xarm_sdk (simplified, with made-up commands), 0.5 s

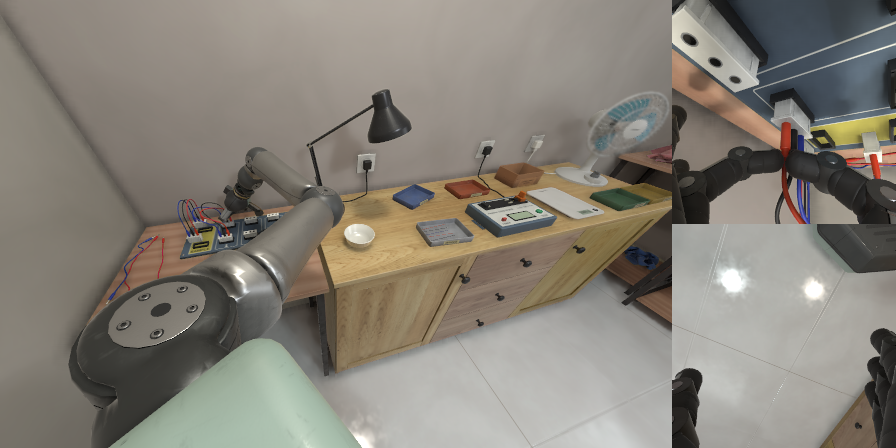R 322 -412 -6, 0 0 -100, 0 100 0, 126, tips 0 -75 145, 23 74 147, 0 74 147, -23 74 147. L 310 833 54, -29 56 -78, -88 -48 -1, 0, tips 0 10 129, 23 -80 144, 0 -8 131, -23 -83 143. Base. Head 45 38. Camera 114 59 552, 56 56 -62, 71 -71 0
right.set_servo_cartesian([322.3, -412.0, -6.2, 179.9, -0.1, -180.0])
right.set_gripper_position(850)
right.move_thumb(0.0, -75.3, 145.1)
right.move_index(23.0, 73.6, 146.7)
right.move_middle(0.0, 73.6, 146.7)
right.move_ring(-23.0, 73.6, 146.7)
left.set_servo_cartesian([310.3, 832.8, 54.5, -179.2, 39.2, -61.1])
left.set_gripper_position(2)
left.move_thumb(0.0, 10.3, 129.3)
left.move_index(23.0, -80.1, 144.0)
left.move_middle(0.0, -7.7, 131.2)
left.move_ring(-23.0, -83.3, 143.0)
base.move(0.0, 0.0, 0.0)
head.move(45.0, 38.1)

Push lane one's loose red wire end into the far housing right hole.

right.set_servo_cartesian([322.6, -410.4, -5.1, 180.0, -0.1, -180.0])
left.set_servo_cartesian([328.7, 805.8, 67.4, -177.4, 38.7, -56.8])
left.set_gripper_position(119)
left.move_thumb(0.0, 18.0, 128.7)
left.move_index(23.0, -103.0, 129.2)
left.move_middle(0.0, -17.4, 130.7)
left.move_ring(-23.0, -102.6, 129.0)
